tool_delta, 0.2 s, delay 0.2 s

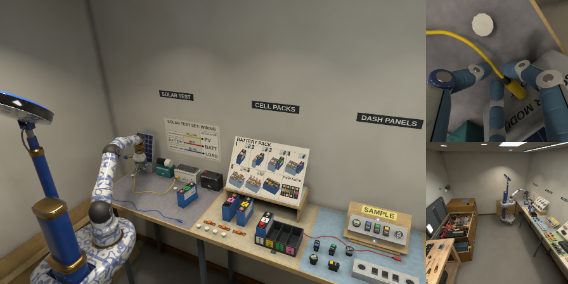R -573 1070 1811, -17 98 10, 20 -7 98, 16, tips 0 -16 147, 14 8 147, -14 8 147. Base. Camera 1114, -2 44 90, 100 6 0

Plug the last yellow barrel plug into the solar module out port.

R503499501499494484499t500500500i500499500m500500500 B500500500
